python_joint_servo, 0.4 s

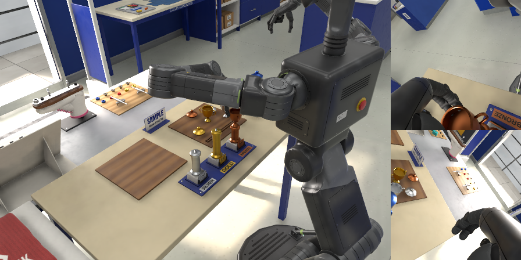R joints 74 57 -39 74 90 -92 -32, 519 -398 376, 1 0 -100, 71 71 0, 69, tips 15 5 124, 23 89 126, 7 88 126, -10 40 66, -21 39 60. L joints 98 40 -112 111 122 -47 -59, 336 62 187, 1 0 -100, 38 92 0, 46, tips 16 -15 124, 24 -76 125, 7 -77 125, -10 -41 56, -22 -42 51. Torso joints 390. Base. Camera -518 864 926, 67 -47 -58, -60 -80 -6
right.servo_j([1.293, 1.000, -0.679, 1.296, 1.576, -1.600, -0.553])
right.gripper.move(0.069)
right.move_thumb(0.015, 0.005, 0.124)
right.move_index(0.023, 0.089, 0.126)
right.move_middle(0.007, 0.088, 0.126)
right.move_ring(-0.010, 0.040, 0.066)
right.move_little(-0.021, 0.039, 0.060)
left.servo_j([1.704, 0.689, -1.962, 1.939, 2.128, -0.822, -1.037])
left.gripper.move(0.046)
left.move_thumb(0.016, -0.015, 0.124)
left.move_index(0.024, -0.076, 0.125)
left.move_middle(0.007, -0.077, 0.125)
left.move_ring(-0.010, -0.041, 0.056)
left.move_little(-0.022, -0.042, 0.051)
torso.move(0.390)
base.move(0.000, 0.000, 0.000)

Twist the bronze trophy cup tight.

right.servo_j([1.286, 1.003, -0.678, 1.300, 1.578, -1.595, -0.554])
right.move_thumb(0.015, 0.004, 0.124)
right.move_index(0.024, 0.089, 0.126)
right.move_middle(0.007, 0.088, 0.125)
left.servo_j([1.606, 0.437, -1.845, 1.648, 2.236, -1.404, -1.778])
left.gripper.move(0.032)
left.move_thumb(0.016, -0.037, 0.120)
left.move_index(0.023, -0.064, 0.123)
left.move_middle(0.005, -0.065, 0.122)
left.move_ring(-0.010, -0.042, 0.056)
left.move_little(-0.021, -0.041, 0.052)
torso.move(0.392)
